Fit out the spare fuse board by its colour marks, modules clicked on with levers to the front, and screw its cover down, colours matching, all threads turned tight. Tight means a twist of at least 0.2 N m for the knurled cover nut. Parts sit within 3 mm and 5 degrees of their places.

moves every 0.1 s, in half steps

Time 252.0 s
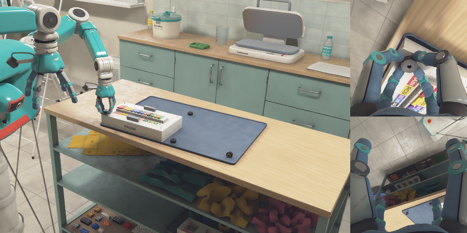C524 R422598499500600500527500596126t500427623i572500623m500572623r428500623e371546448 L435672645500600500428500569025t500519622i518500622m500481622r480500623e397581695

L499498502500406500500t500506500i507500500m500494500r494500499
L497498501500384500500t500505501m500495501r494500500
L497496501500382500500t500504501i505500501m500496502
L500496500500382500500m500497501r498500501
L500498500500380500500
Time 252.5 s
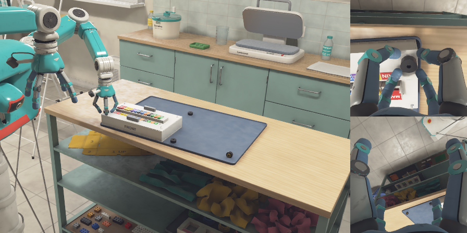C524 R422598499500600500527500596126t500427623i572500623m500572623r428500623e371546448 L435672645500600500405499469037t500525623i525500623m500475623r474500623e397581695

L499498502500382500500m500499500
L499498502500382500500
L498498499501382498500
L498498499501382498500
L498498499498382499500e502494496
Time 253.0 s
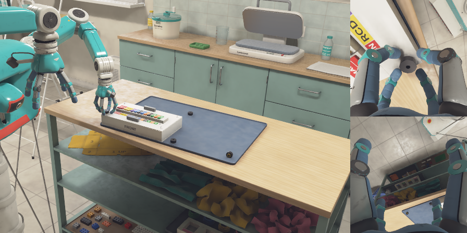C524 R422598499500600500527500596126t500427623i572500623m500572623r428500623e371546448 L435672645500600500486500401037t500525623i525500623m500475623r474500623e397582696

L499498502498380499500
L500496500501382498500
L497498501500382500500
L497498501500382500500
L499496502500380500500
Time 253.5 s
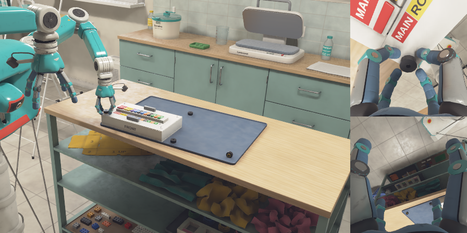C524 R422598499500600500527500596126t500427623i572500623m500572623r428500623e371546448 L435672645500600500577500436037t500525623i525500623m500475623r474500623e397581695

L500496500500380500500
L500498500500382500500
L498498499500382500500
L498498499500382500500
L498498499500382500500
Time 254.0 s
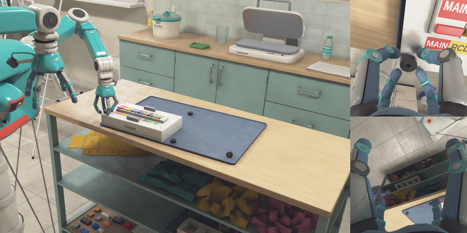C524 R422598499500600500527500596126t500427623i572500623m500572623r428500623e371546448 L435672645500600500586500551037t500525623i525500623m500475623r474500623e397582696

L500498500501380498500
L499498502501380498500
L497498501500382500500t500497500i497500500m500503500r504500500e501494498
L498496499500382500500t500492500i493500500m500508500r508500500
L500496500500390500500t500493498i489500496m500511496r511500496
